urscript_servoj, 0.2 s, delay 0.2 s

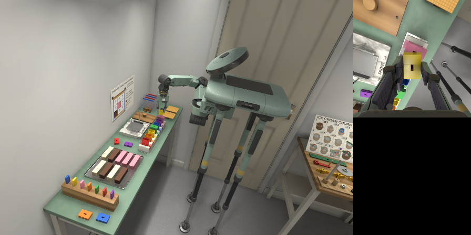R joints 86 103 -63 135 -61 99 -58, 512 -79 162, 0 -1 -100, -93 -37 0, 33. Torso joints 617. Base. Camera 173 1206 947, 14 -84 -53, -96 -25 14
servoj([1.5067, 1.8046, -1.0950, 2.3498, -1.0704, 1.7335, -1.0077])
rq_move(186)
set_torso([0.617])
set_base([0.000, 0.000, 0.0000])

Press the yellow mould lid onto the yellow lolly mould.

servoj([1.2997, 1.8519, -1.0443, 2.3330, -1.0019, 1.7341, -1.0849])
rq_move(252)
set_base([0.000, 0.000, 0.0001])
